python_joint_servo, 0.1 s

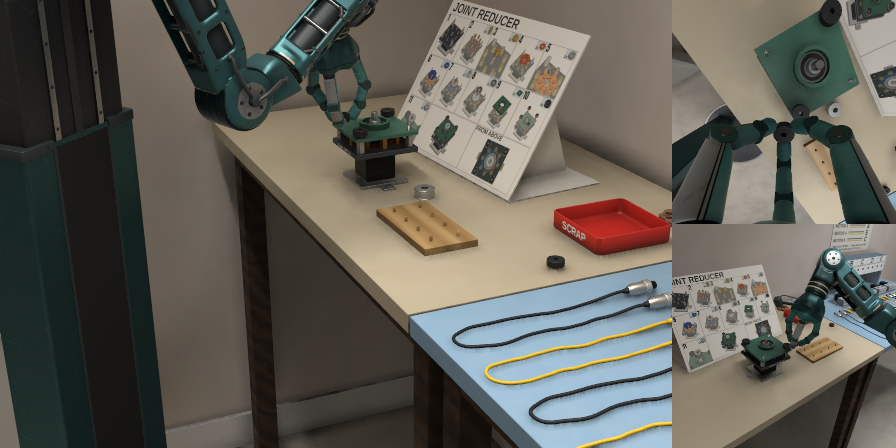R joints -70 16 110 46 -113 98, 142 400 992, 5 22 -97, 99 -16 1, 20, tips 0 -19 152, 15 9 152, -16 9 152. Torso joints 779. Base. Camera 953 -1066 1477, -46 81 -38, 88 48 -3
arm.servo_j([-1.225, 0.271, 1.920, 0.795, -1.974, 1.714])
arm.gripper.move(0.020)
arm.move_thumb(0.000, -0.019, 0.152)
arm.move_index(0.015, 0.009, 0.152)
arm.move_middle(-0.016, 0.009, 0.152)
torso.move(0.779)
base.move(0.000, 0.000, 0.000)

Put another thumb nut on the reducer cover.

arm.servo_j([-1.319, 0.423, 1.705, 0.792, -1.969, 1.717])
arm.gripper.move(0.005)
arm.move_thumb(0.000, -0.011, 0.149)
arm.move_index(0.005, 0.002, 0.147)
arm.move_middle(-0.007, 0.004, 0.148)
